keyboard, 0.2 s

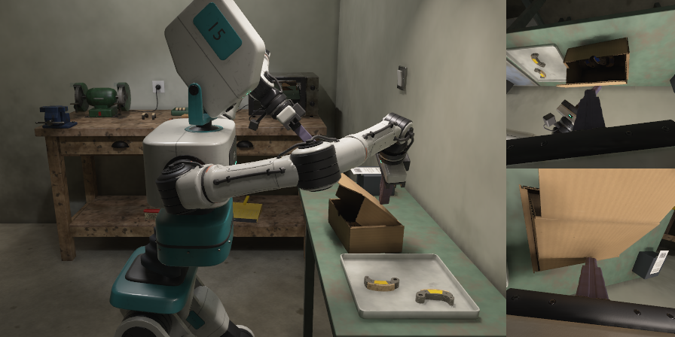R 355 445 1209, 9 86 50, -3 -50 87, 0. L 189 330 1225, 67 71 -21, 9 21 97, 0. Base. Camera 1418, 0 28 96, 100 1 0

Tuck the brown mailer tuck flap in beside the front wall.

R> f1 w3 q1 L> f10 s1 l1
